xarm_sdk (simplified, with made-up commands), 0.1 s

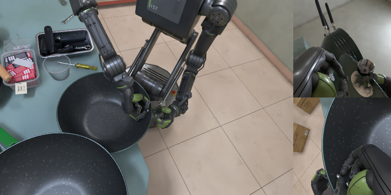R 475 160 81, -43 77 -48, 77 3 -63, 0, tips 18 35 106, 19 56 108, 6 44 68, -10 41 60, -21 40 55. L 458 181 52, 50 -78 38, -77 -60 -23, 0, tips 17 -36 107, 19 -55 108, 6 -44 66, -10 -41 59, -21 -40 53. Camera 849 244 750, -53 -15 -83, -48 86 16
right.set_servo_cartesian([474.8, 160.5, 80.6, -127.3, -37.2, 53.7])
right.set_gripper_position(0)
right.move_thumb(18.1, 35.4, 106.0)
right.move_index(18.8, 56.1, 108.1)
right.move_middle(6.2, 43.7, 67.6)
right.move_ring(-9.6, 41.0, 60.2)
right.move_little(-21.1, 40.0, 54.7)
left.set_servo_cartesian([457.9, 181.4, 51.7, -31.3, -63.6, 156.7])
left.set_gripper_position(0)
left.move_thumb(17.1, -35.6, 106.6)
left.move_index(19.3, -55.0, 108.0)
left.move_middle(6.4, -44.0, 66.1)
left.move_ring(-10.1, -41.5, 59.1)
left.move_little(-21.4, -40.3, 53.4)

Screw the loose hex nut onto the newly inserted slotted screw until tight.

right.set_servo_cartesian([474.5, 160.5, 80.6, -127.3, -37.1, 53.8])
right.set_gripper_position(5)
right.move_thumb(18.4, 37.7, 105.0)
right.move_index(19.5, 53.6, 106.9)
right.move_middle(6.2, 43.7, 67.5)
right.move_ring(-9.6, 41.1, 60.4)
right.move_little(-20.7, 39.9, 54.6)
left.set_servo_cartesian([463.1, 181.7, 61.0, -26.3, -58.1, 151.8])
left.move_thumb(17.5, -38.6, 105.4)
left.move_index(19.7, -52.1, 106.5)
left.move_middle(6.4, -44.0, 66.2)
left.move_ring(-10.2, -41.4, 59.2)
left.move_little(-20.9, -40.4, 53.3)
